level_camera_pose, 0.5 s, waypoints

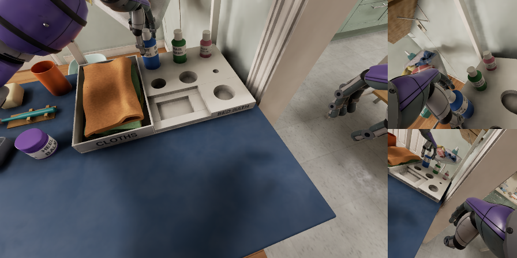R 264 233 173, 0 100 0, -22 0 98, 34, tips 15 22 124, 21 71 126, 4 71 125, -12 72 122. L -130 253 461, 0 100 2, -12 2 -99, 63, tips 15 -8 124, 24 -85 125, 6 -85 126, -10 -40 66. Base. Head 8 56. Camera 355, 0 83 56, 100 0 0
R566558293500600500478500598034t500500500i500500500m500500500r500500500 L467563365500600502488502401063t500500500i500500500m500500500r500500500 B500500500 E500500

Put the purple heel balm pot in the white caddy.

Rt500499500 L466545361500600500487500401062t500499500 E500499
